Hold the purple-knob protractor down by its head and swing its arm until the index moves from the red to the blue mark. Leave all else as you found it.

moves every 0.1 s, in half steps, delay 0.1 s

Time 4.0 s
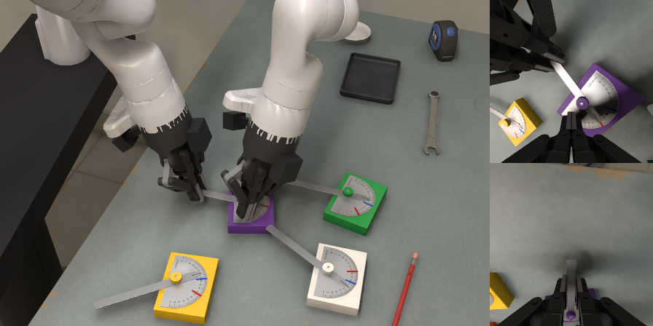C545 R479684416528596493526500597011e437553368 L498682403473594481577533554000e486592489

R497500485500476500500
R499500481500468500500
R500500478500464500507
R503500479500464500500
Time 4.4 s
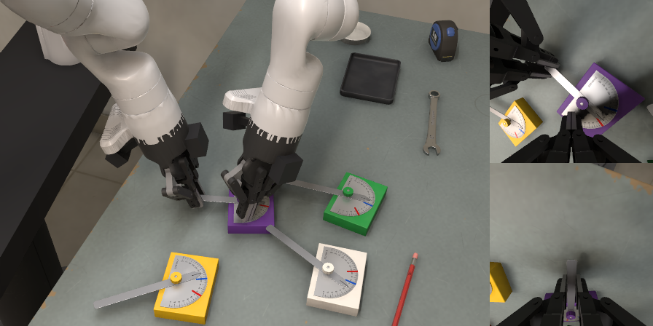C545 R478684412529596499505499600011e436552362 L498682404473594481577533554000e486592489

R503500479498466501500
R504500481497466499500
R505500479499464498500e503520440 L498512501
R507500481500464500500e510534426
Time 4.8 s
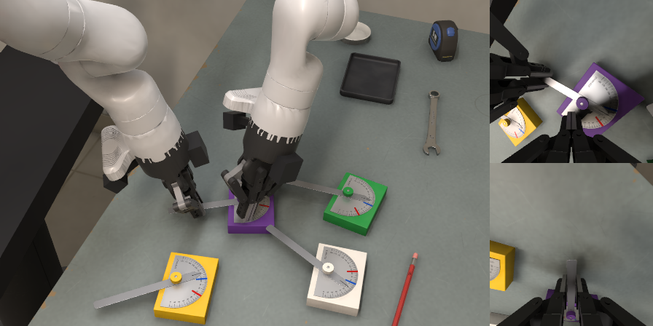C545 R479684407529596507477500597011e434553351 L498682404474594481577533554000e486592489

R506500484498472501500e505528443
R505500489499482498500e499512474
R504500495499490498500e497500492
Re498498501
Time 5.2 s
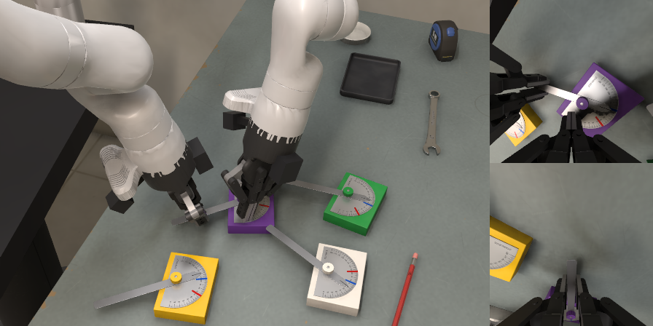C545 R480684404527596512460500592011e434558338 L498682404474595481577533554000e486592489

hold
hold
R501500502500500500525
hold
hold
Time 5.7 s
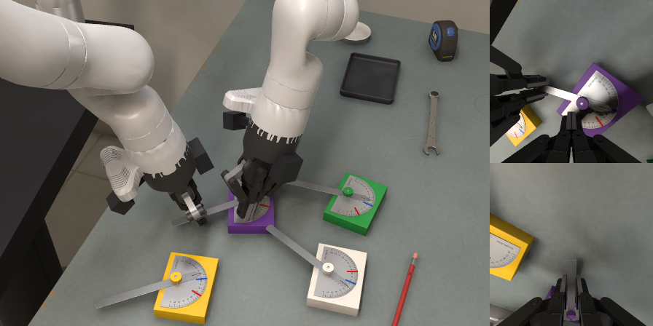C545 R480684404527596512459500591011e434558338 L498682404474595481577533554000e486592489

hold
hold
hold
hold
